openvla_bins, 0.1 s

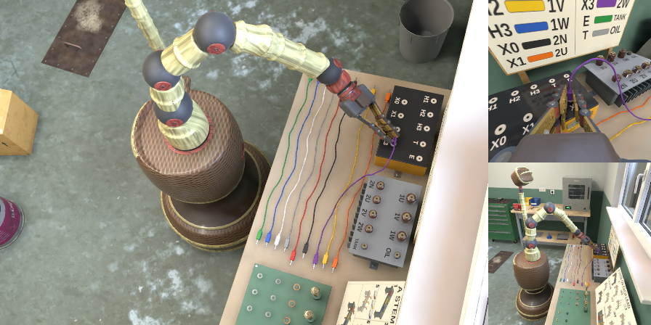R 451 -84 1772, 70 70 12, -68 71 -16, 12. Camera 1788, -17 -36 -92

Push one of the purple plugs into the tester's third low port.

128 128 128 128 128 128 52
